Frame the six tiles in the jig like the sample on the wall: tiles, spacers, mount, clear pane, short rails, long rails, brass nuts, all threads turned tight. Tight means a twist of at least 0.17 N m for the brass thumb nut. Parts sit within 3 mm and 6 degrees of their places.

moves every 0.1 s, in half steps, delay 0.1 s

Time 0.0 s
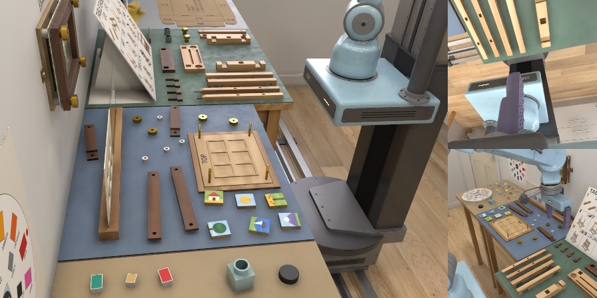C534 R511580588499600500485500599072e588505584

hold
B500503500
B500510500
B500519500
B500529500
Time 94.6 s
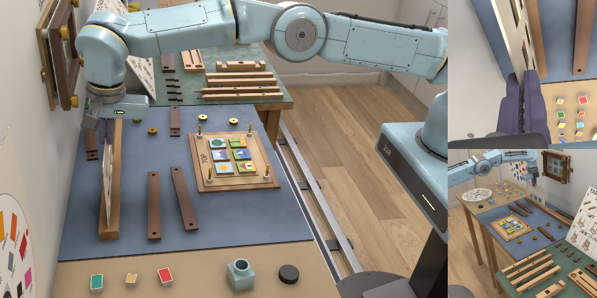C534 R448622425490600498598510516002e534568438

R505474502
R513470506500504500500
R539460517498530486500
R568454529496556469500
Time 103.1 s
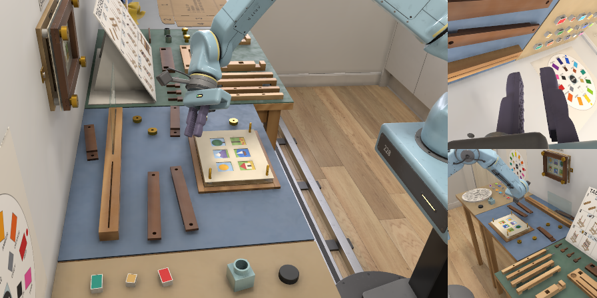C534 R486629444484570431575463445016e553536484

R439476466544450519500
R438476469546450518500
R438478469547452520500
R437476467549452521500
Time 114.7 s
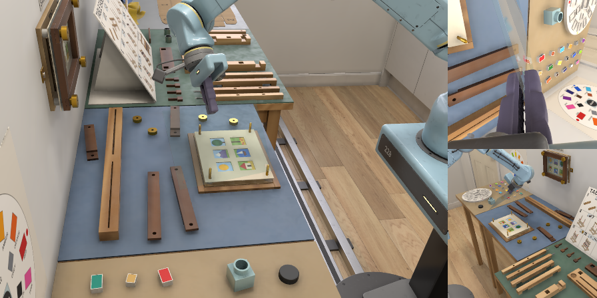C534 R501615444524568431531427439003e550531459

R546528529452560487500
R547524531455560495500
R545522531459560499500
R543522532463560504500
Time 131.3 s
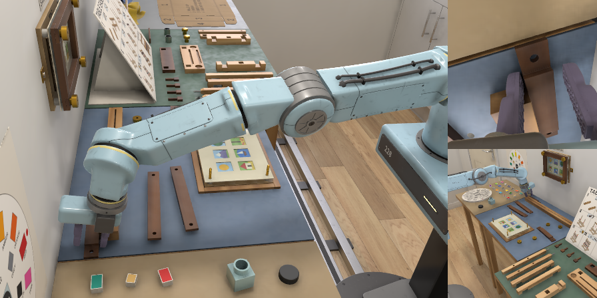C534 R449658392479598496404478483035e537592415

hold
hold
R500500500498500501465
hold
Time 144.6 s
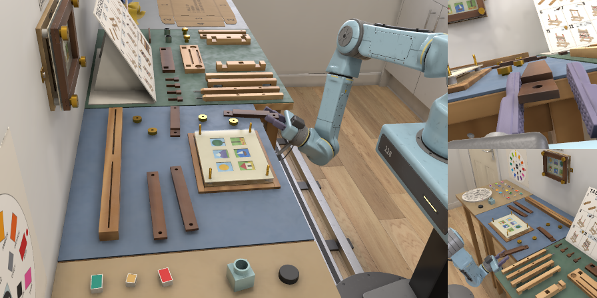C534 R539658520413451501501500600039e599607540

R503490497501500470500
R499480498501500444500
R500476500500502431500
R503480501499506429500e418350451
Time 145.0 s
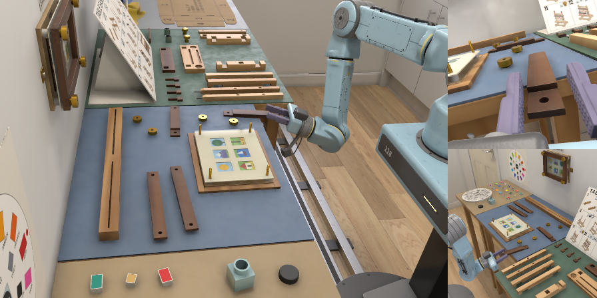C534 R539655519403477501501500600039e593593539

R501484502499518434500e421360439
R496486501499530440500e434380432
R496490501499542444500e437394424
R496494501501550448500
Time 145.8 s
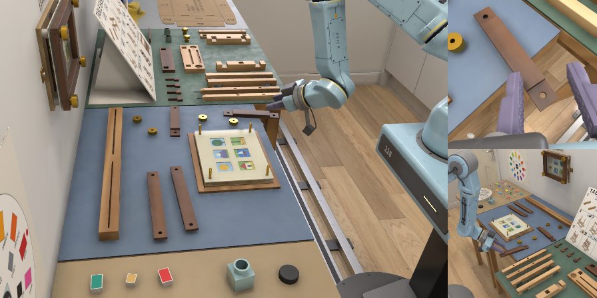C534 R539650520433556549549484586039e564544507

R496498500493514455500e510442455
R495502498485502458500
R495504498482494460500
R495504498478484461500
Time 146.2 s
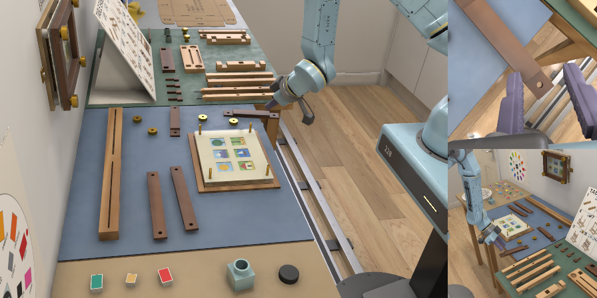C534 R538650520459577548549474584036e564530494

R497504499473478461500
R499504498472474462500
R499506498471472464500
R500506500471470464500
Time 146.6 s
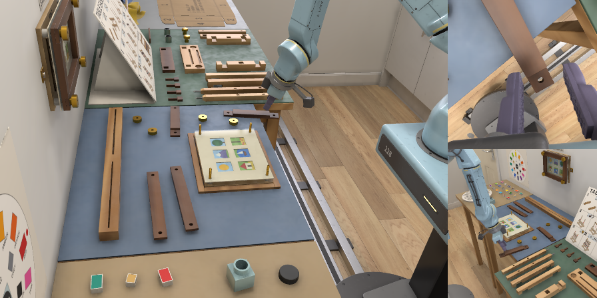C534 R537651519476594525526481595036e566525490

R500506500471470464500
R499504498471472466500
R502502499480482478500
R502500499
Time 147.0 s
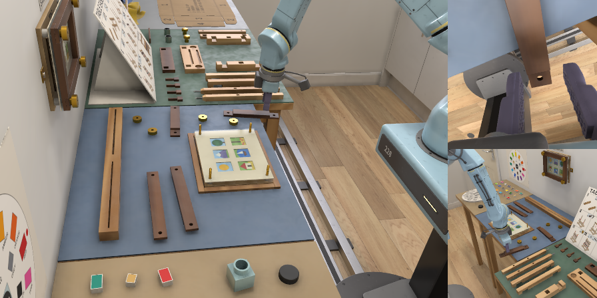C534 R537652519498600502502498600036e566528494

hold
hold
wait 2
R500518500
R500536500
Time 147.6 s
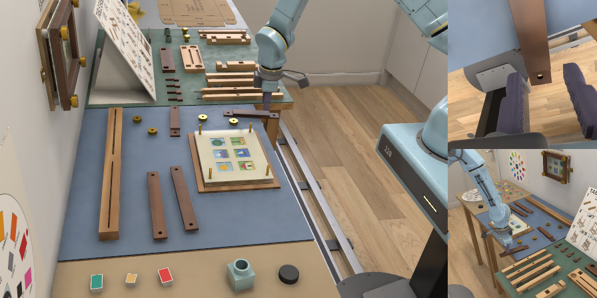C534 R537652519499600501501499600036e566529495

R500538500
R500526500
R499514503
R500504504
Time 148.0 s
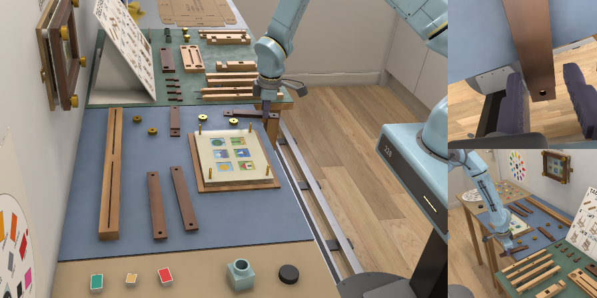C534 R538659519499600501501499600036e564534497

hold
hold
R500500500500500500485
hold
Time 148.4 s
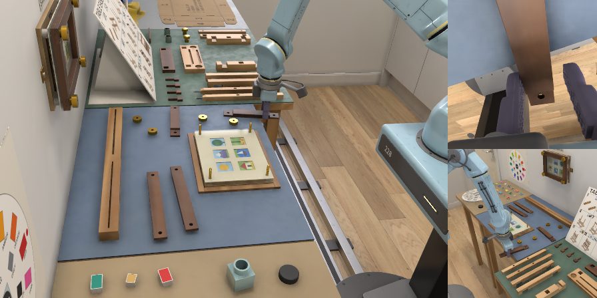C534 R538659520499600501501499600036e563534498

hold
hold
hold
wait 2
R500500500500500500490
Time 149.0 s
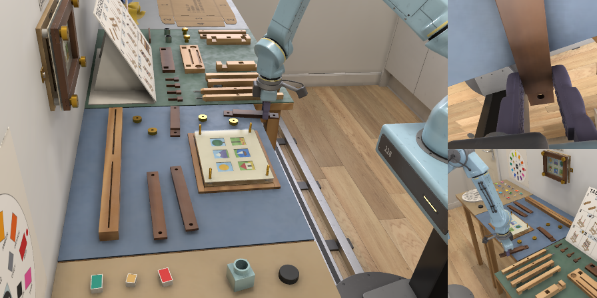C534 R538659520499600501501499600026e564534498

hold
hold
hold
hold
R499470496
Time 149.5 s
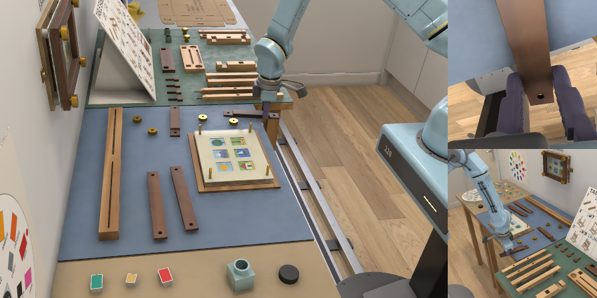C534 R538659520499600501501499600025e564534498

R495442493
R491430482500498500500
R483436468500494500500
R468448448500490500500
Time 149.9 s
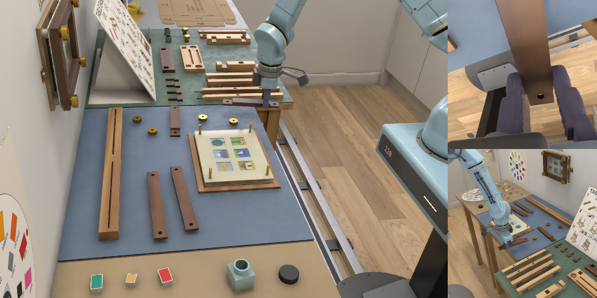C534 R536647517499600501500499600025e567527493

R459464430500488500500e485476437
R452484418500488500500
R451496416500488500500
R453502422500488500500
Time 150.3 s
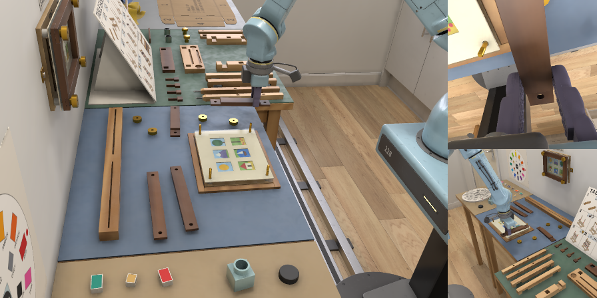C534 R527641501499600501491499600025e564521480

R456508427498488501500
R472518453498492501500
R488526481
R498518494500500500500
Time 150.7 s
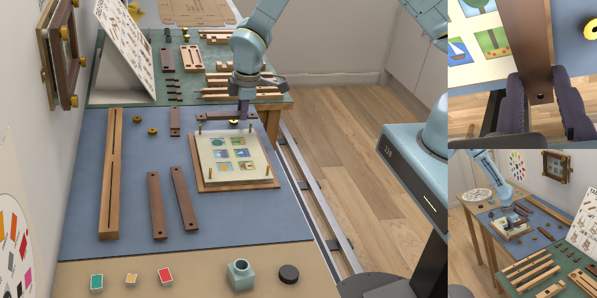C534 R519643489499600500484500599025e559523472

R499506498
hold
hold
hold
R500504500
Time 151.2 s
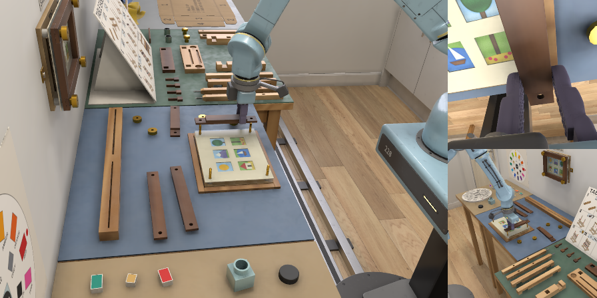C534 R519645488499600500484500599025e557524471

R500510500
R500512500
R500512500
R500512500
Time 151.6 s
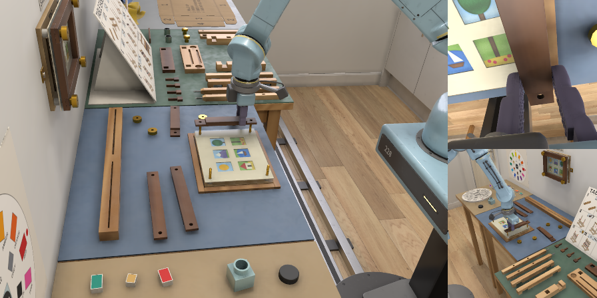C534 R519647488499600500484500599025e557526472

R500512500
R498510501
R498510501
R500512500
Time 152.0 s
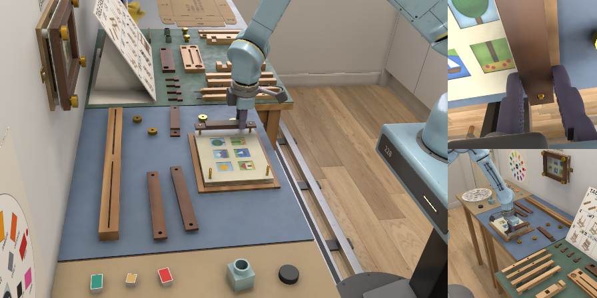C534 R519649488499600500484500599025e555527472

R500510500
R500506500
hold
hold
R501502502
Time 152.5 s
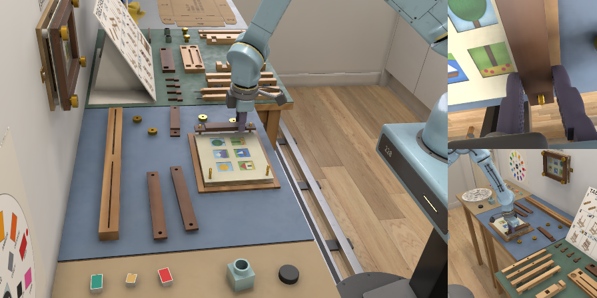C534 R519651488499600500484499599025e555528472

R503498501
R503496501
hold
R500502500
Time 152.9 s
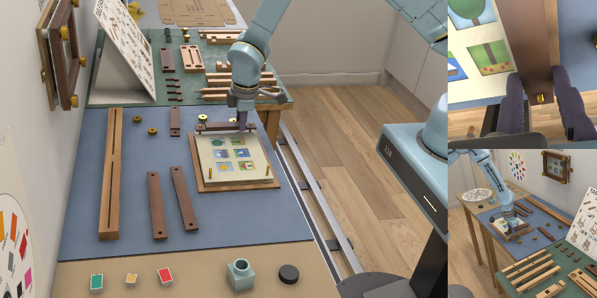C534 R519650488499600500484500599025e555528473

R500506500
R500506500
hold
hold
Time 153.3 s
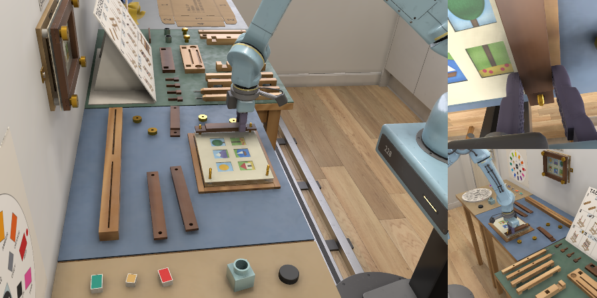C534 R519651488499600500484500599025e555529473

hold
R498508501
R498516501501498502510
R498512501501500502506
R501502502500500500500
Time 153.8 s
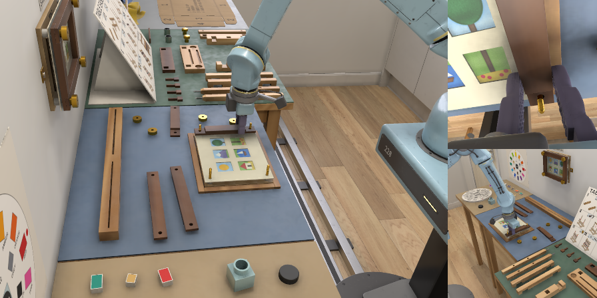C534 R519653489498600500484499599028e554530473

hold
hold
R500500500
R501500497
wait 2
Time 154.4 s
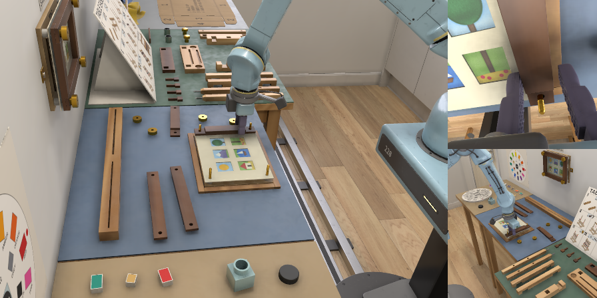C534 R519653488498600500484499599031e554530473

hold
R500486500
R499470498500502500504
R493452494500508500500
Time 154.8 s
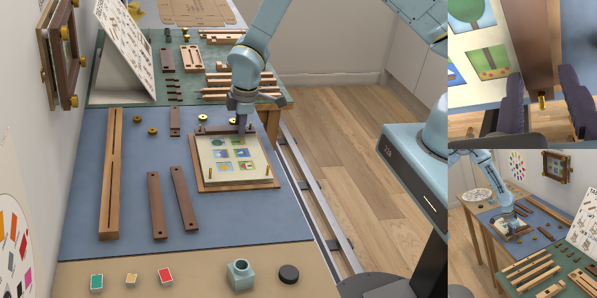C534 R519651488498600500484499599031e554529473

R484444487500520500500
R464454474500542500500
R444472458500566500500
R434490449499576498500
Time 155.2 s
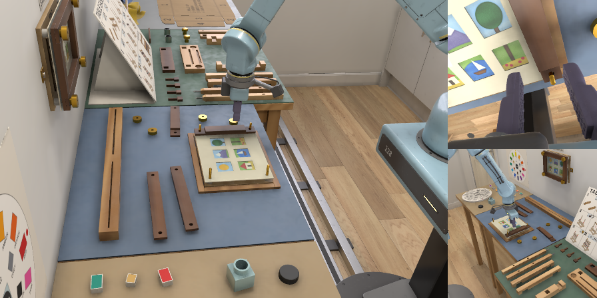C534 R513641484498600500508500600035e557523466

R431498448499580498500
R431500448500580500500
R432500450500580500500
R432500450500580500500
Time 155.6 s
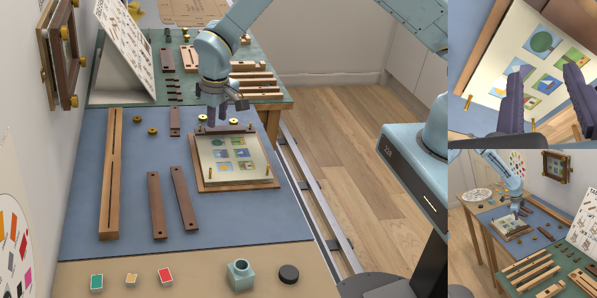C534 R498640472499600500563501577035e550529450

R434502449500578500500
R433502447500580500500
R437504452500574500500
R457514468498552501500
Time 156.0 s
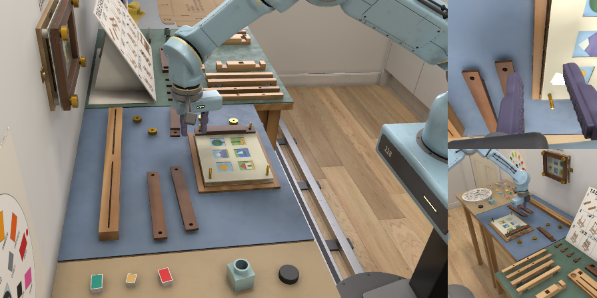C534 R483640461500600500596500528035e544540435

R479524485499528503500
R491516495501512502500
R497506499
hold
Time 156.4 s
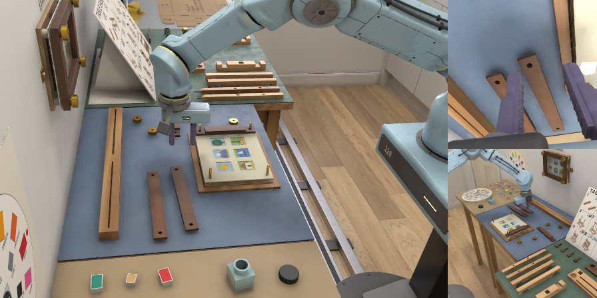C534 R479643458499600500600501508035e541548430

hold
B500499500
B500492500
B500479500
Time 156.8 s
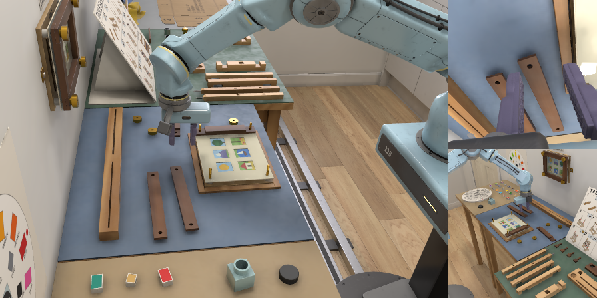C534 R479643458499600500600501509035e541548431

B500465500
B501453500
B501447500
B500444500
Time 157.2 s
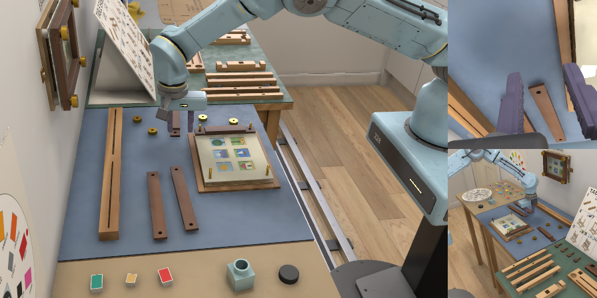C534 R476643474499600500600501509035e539548444

B500447500
B501455500
B501465500
B500478500
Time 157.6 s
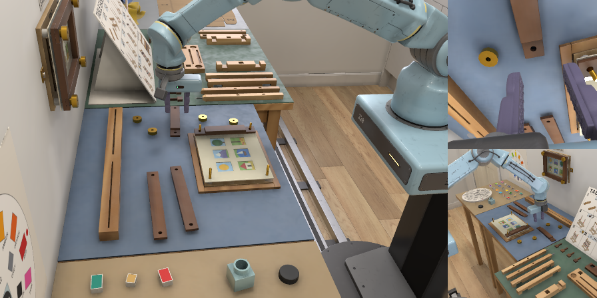C534 R472643496499600500600501509035e535548467

hold
hold
hold
hold
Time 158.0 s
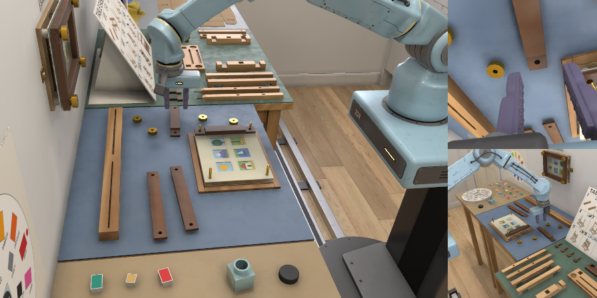C534 R472643499499600500600501509035e534548472

hold
hold
R500522500
R498544501
R498550501
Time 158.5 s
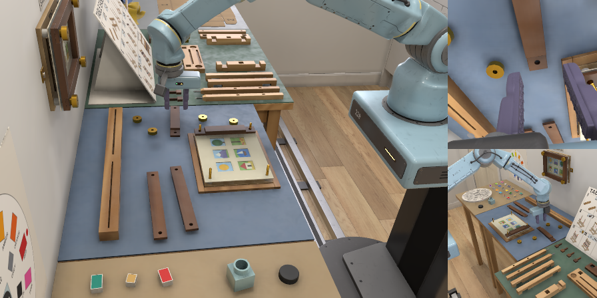C534 R472645499499600500600501509035e534549472

R500542500
R500534500
R500528500
R500524500
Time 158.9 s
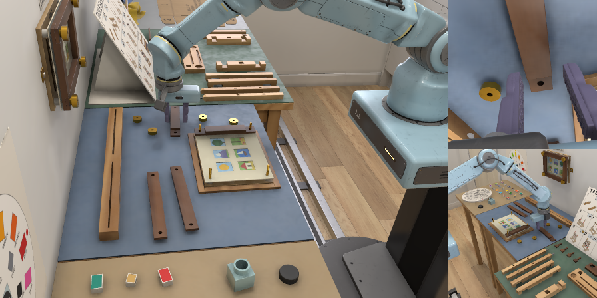C534 R471655500499600500600501509035e531555473

R500520500
R503512501
hold
R503500501
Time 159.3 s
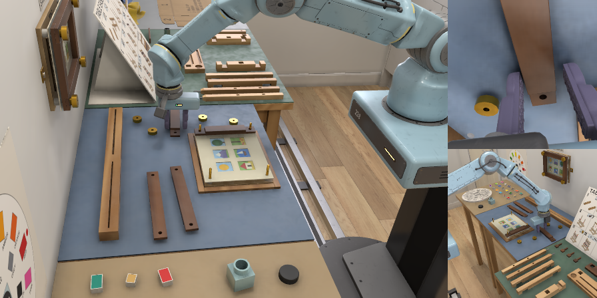C534 R472659500499600500600501509035e530558473

hold
R500500500500500500485
hold
hold
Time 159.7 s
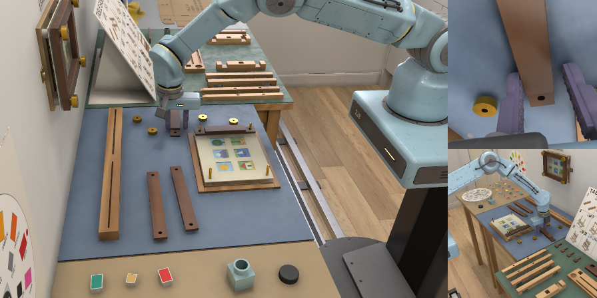C534 R472659500499600500600501509032e530558473

hold
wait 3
R500500500500500500490
hold
hold
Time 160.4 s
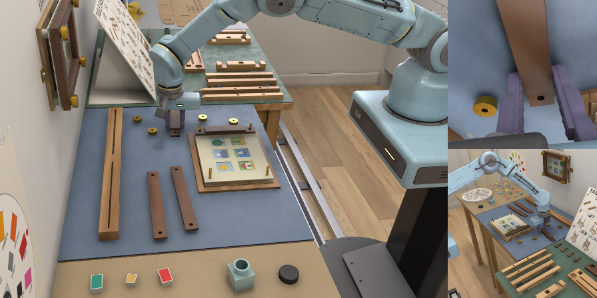C534 R472659500499600500600501509026e530558473

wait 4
R501500497
hold
hold
hold
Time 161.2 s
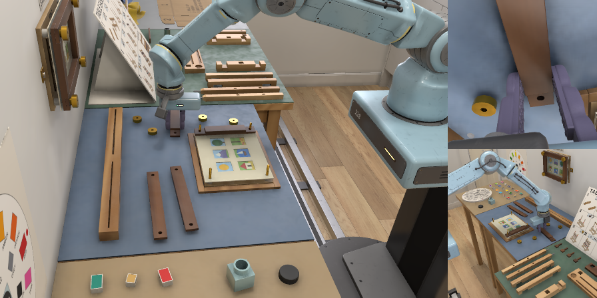C534 R472659499499600500600501509025e531557473

R501468497500502500500
R504436494500506500500
R513424480500516500500
R524434462499530498500
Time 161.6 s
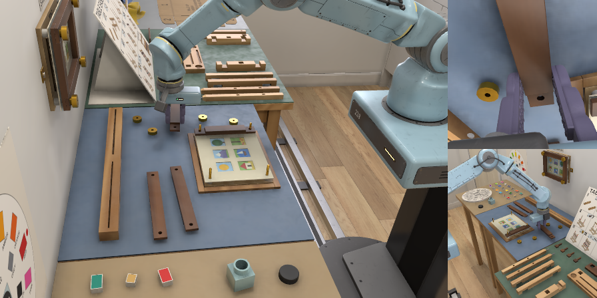C534 R472652499499600500600501507025e532552472

R538450439499548498500
R550470421500562500500
R555486413500568500500
R555496413499570498500
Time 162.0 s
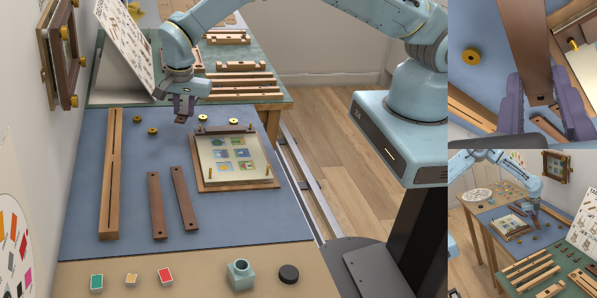C534 R480641486499600499596501473025e540542459

R556500415499570498500
R555502413499570498500
R555500413499570498500
R555500413501570497500
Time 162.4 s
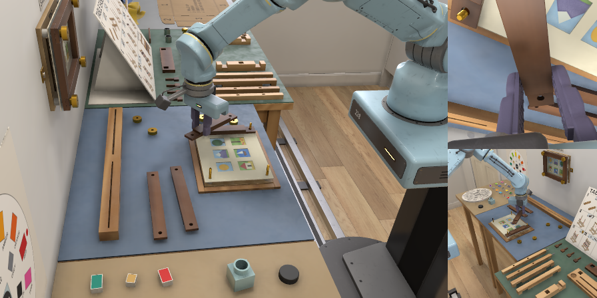C534 R492641467500600499569499427025e551540440

R554502415502568499500
R551506423500560500500
R534518450498540501500
R514528477500520500500
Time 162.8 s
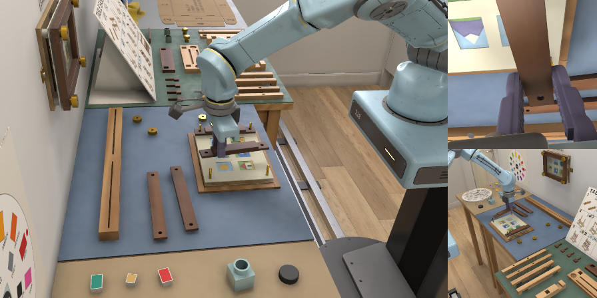C534 R504641448500600499525499403025e564542422

R502520495
hold
R500500500
hold
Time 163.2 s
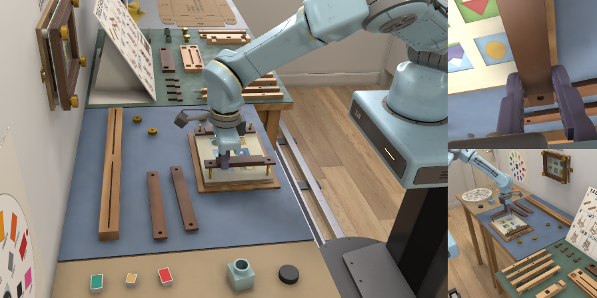C534 R506645445500600499517499401025e565545419

hold
R500504500
R500508500500502500500
R500510500
R500508500
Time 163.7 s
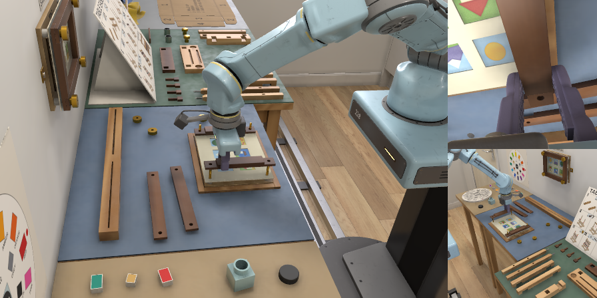C534 R506646445500600498516498401025e565546419

R500508500
R500510500
R500510500
R500510500
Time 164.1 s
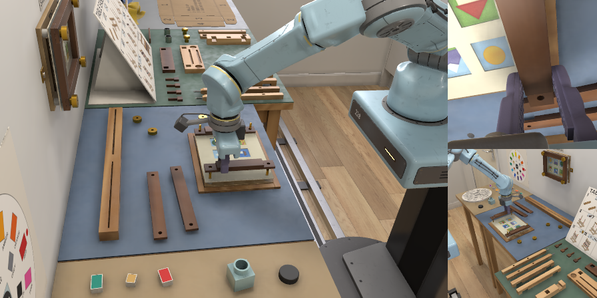C534 R506648445500600499516499401025e564547418

R500510500
R500510500501500502500
R500510500e501512493
R500508500
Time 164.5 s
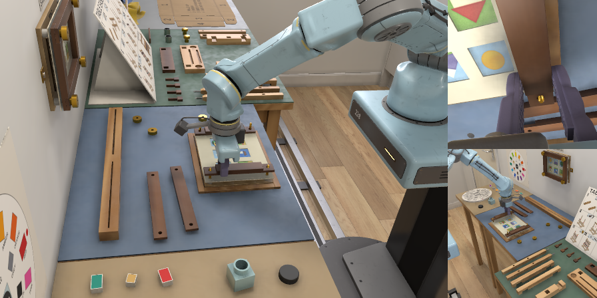C534 R506650445499600499516499401025e564549418

hold
hold
R500508500
R501516497502498499510
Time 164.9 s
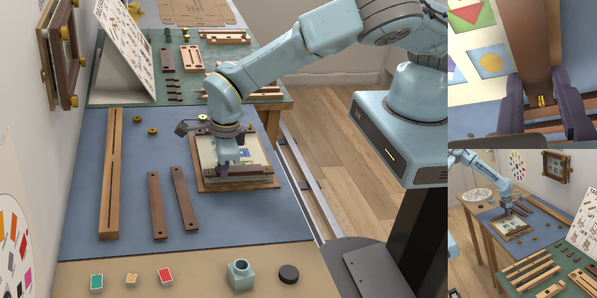C534 R506652445499600499516499401025e564550417

R501512497502498499506
hold
hold
hold
R500500500
